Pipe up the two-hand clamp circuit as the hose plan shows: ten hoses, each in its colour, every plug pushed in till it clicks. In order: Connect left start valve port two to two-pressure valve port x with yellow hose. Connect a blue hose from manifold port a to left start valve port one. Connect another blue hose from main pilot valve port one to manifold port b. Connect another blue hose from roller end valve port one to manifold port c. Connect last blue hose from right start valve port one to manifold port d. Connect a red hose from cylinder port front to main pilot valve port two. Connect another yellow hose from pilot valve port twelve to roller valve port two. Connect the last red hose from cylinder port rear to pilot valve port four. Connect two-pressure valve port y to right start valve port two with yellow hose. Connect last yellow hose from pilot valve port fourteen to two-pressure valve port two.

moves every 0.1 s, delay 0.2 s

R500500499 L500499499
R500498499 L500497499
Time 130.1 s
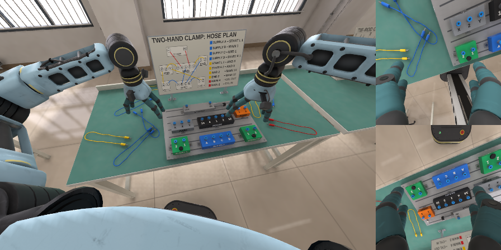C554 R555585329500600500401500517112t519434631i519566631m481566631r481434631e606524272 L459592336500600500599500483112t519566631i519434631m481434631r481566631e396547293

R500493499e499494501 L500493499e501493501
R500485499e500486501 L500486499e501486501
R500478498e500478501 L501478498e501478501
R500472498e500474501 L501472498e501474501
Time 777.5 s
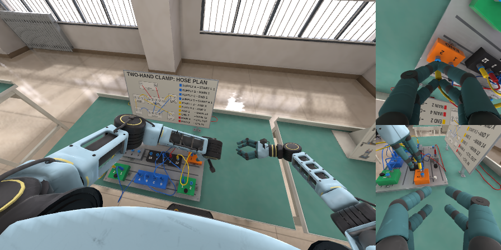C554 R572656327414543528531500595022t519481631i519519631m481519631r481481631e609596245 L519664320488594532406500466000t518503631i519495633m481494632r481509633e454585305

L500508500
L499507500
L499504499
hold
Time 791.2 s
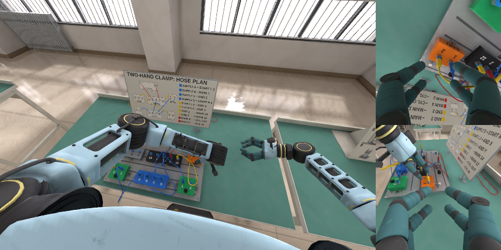C554 R572638318415544528531500595022t519481631i519519631m481519631r481481631e622582231 L521656317487592537406500466049t518533631i519468631m481468631r481532631e456582306

R497480490 L496473501
L492474503
L484475509e484485509
L474476515e475483510
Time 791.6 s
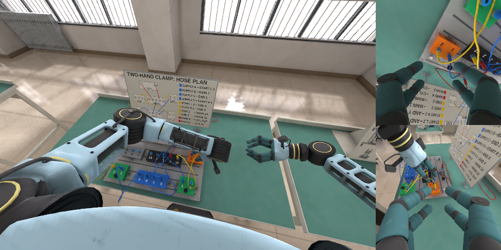C554 R571626313414543528531500595022t519481631i519519631m481519631r481481631e625574226 L521645317487592536406500466051t518534631i519466631m481466631r481534631e454578309

R498499499 L460479525e459481509
L448481534e448481506
L442484537e443482501
L444485536e447482497
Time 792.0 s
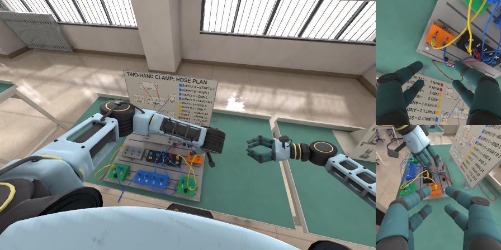C554 R571626313414543528531500595022t519481631i519519631m481519631r481481631e625574226 L511638323487592537406500466051t518534631i519466631m481466631r481534631e440572311

L456488528
L469491520
L483495510
hold
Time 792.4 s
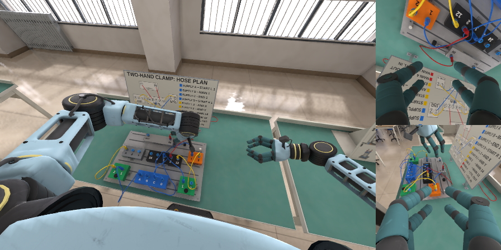C554 R571626313414543528531500595022t519481631i519519631m481519631r481481631e626575226 L493633335487592536406500466051t518534631i519466631m481466631r481534631e424566310

hold
hold
hold
B500499503
